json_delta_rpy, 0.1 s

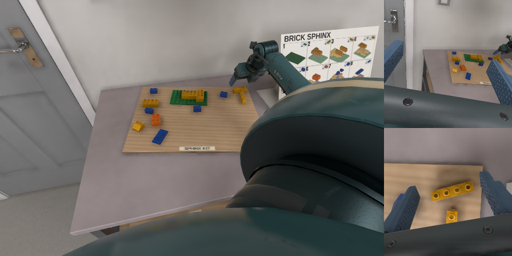R 438 -689 61, 45 -25 -86, -48 -88 0, 79. L 310 242 435, 65 -76 -7, -76 -65 -5, 110. Base. Head -44 47. Camera 87 -55 493, 50 -47 -73, -69 -72 0

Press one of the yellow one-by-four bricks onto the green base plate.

{"right": {"position": {"x": 0.5, "y": -0.5, "z": -3.4}, "rotation": {"roll": 0.0, "pitch": 0.0, "yaw": 0.9}, "grip": 0.74}}
